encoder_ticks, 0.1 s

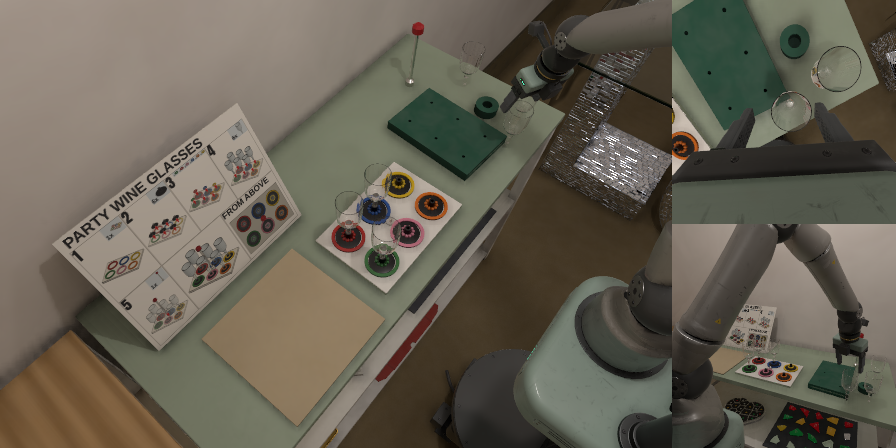R joints 61 26 25 109 -13 32 -5, 456 -341 156, 25 -12 -96, -42 -91 0, 76. Torso joints 509. Camera 232 568 976, 35 -40 -85, -76 -65 -1
2746,2347,2333,3289,1903,2410,1988,76,509

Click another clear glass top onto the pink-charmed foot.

2751,2356,2327,3286,1902,2401,1984,76,509
